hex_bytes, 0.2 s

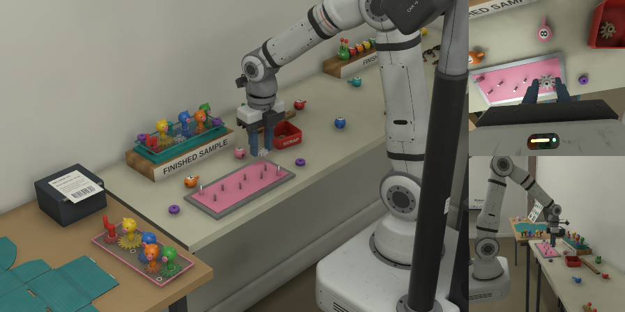R 44 871 1476, 0 100 1, 81 -1 59, 33. Camera 945, -1 52 86, 100 3 0

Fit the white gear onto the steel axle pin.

7235E28027F97E785FBC1
